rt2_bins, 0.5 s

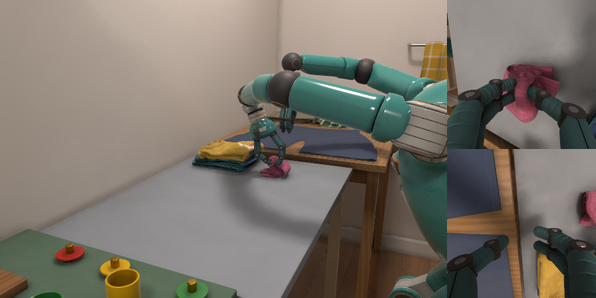R 575 -183 128, 1 0 -100, -10 100 0, 34, tips 0 -27 145, 12 25 147, -12 25 147. L 542 3 50, -39 -8 -92, 90 19 -39, 14, tips 0 16 146, 12 -15 146, -12 -15 147. Base. Camera 16 1133 425, 52 -81 -26, -84 -54 -1

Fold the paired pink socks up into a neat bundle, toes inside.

0 128 128 128 128 128 128 185 128 128 128 128 128 128 128 128 128 137 131 130 131 115 126 227 128 128 128 128 128 128 128 128 128 128 128 128
